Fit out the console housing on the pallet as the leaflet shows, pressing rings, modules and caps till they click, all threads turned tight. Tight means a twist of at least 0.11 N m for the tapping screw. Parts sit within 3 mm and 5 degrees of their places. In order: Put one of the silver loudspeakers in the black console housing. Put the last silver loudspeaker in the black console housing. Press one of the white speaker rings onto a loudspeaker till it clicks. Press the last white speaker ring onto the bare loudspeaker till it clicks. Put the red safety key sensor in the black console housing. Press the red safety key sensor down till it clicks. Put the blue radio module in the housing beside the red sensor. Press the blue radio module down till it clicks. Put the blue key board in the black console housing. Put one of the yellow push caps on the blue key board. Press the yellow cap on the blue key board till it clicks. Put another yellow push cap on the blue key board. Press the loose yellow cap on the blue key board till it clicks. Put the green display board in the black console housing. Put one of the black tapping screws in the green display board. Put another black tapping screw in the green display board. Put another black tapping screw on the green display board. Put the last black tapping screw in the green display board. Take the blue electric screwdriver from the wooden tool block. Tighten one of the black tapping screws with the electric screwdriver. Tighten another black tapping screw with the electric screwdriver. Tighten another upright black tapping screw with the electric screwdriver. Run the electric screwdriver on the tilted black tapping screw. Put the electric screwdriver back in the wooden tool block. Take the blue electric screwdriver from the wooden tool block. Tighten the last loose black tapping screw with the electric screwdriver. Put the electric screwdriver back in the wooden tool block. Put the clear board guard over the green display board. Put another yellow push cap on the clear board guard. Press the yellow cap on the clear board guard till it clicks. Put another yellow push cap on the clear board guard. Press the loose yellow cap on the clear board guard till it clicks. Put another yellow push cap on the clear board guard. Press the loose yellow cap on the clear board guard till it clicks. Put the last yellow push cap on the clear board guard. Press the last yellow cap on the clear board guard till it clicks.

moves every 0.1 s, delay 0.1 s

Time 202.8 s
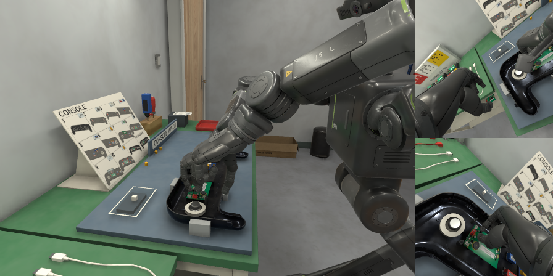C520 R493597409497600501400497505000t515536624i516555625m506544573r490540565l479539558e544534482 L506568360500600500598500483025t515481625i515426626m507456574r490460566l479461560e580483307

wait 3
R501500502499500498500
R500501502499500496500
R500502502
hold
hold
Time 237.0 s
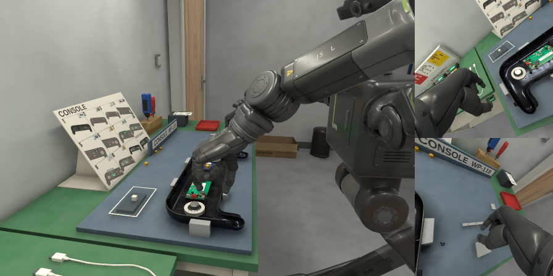C520 R532592526499600500431500572003t515534624i516560626m506544574r490540566l479539559e613537556 L506568361500600500598500483025t515481625i515426626m507456574r490460566l479461560e580483307

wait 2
R501493500
R501485500
R500476500
R499472500
R500475500500500499500
R500481500
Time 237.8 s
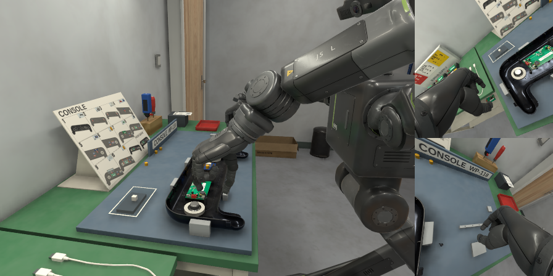C520 R533584526499600500431500572003t515534624i516560626m506544574r490540566l479539559e613535556 L506568361500600500598500483025t515481625i515426626m507456574r490460566l479461560e580483307

R500490500
hold
hold
hold
B500498500
B500491500
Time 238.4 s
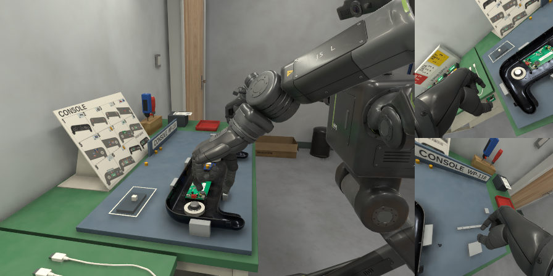C520 R533579526500600500431500572003t515534624i516560626m506544574r490540566l479539559e613534556 L506568361500600500598500483025t515481625i515426626m507456574r490460566l479461560e580483307

B500482500
B500472500
B500463499
B500455499
B499449500
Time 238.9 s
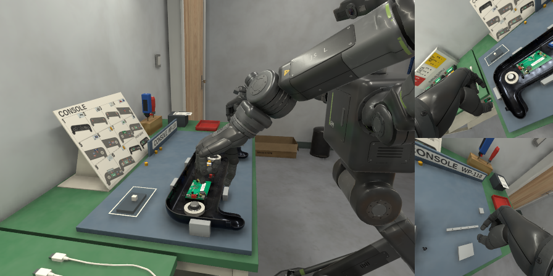C520 R534579537500600500431500572003t515534624i516560626m506544574r490540566l479539559e615534568 L508568372500600501598500483025t515481625i515426626m507456574r490460566l479461560e582483318

B499444500
B500441499
B500438499
B500436500
B500436500
